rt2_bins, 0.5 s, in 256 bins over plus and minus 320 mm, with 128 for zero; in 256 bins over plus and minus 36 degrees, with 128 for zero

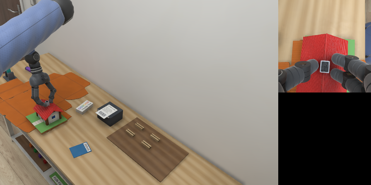R 716 -8 137, -16 -32 -93, -93 37 3, 22, tips 0 -23 177, 15 22 178, -15 22 178. Camera -133 -790 1019, 78 22 -58, 33 -94 10

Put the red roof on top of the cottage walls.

0 128 128 133 128 128 128 204 128 128 128 128 128 128 128 128 128
